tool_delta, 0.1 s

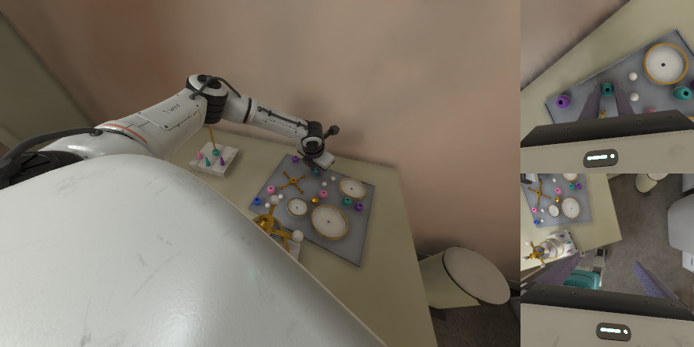R 308 93 -24, 0 100 0, 71 0 -70, 128. L 238 537 488, 34 90 27, 62 0 -78, 30. Base. Head 45 49. Camera 566, 0 75 66, 100 0 0

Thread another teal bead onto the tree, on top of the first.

R500500500 L505492476500500499493 B500500500
